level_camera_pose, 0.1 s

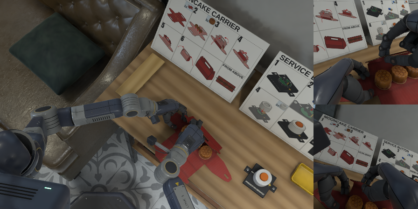R 132 1201 392, 12 83 54, 68 -46 56, 0, tips 16 49 121, 23 63 124, 6 64 124, -10 43 56, -22 41 51. L 98 1272 437, 43 83 -36, -75 11 -65, 32, tips 16 -24 125, 24 -70 125, 7 -71 125, -10 -40 66, -22 -40 60. Base. Camera 1291, 1 93 37, 100 -1 0
R533800348512583554568454556000t500500500i500500500m500500500r500500500l500500500 L525818359543583464425511435032t500500500i500500500m500500500r500500500l500500500 B500500500

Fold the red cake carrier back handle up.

R535797350509585552570457558005t500498500i500503500m500504500 L525820359543583465425511435035t494503500
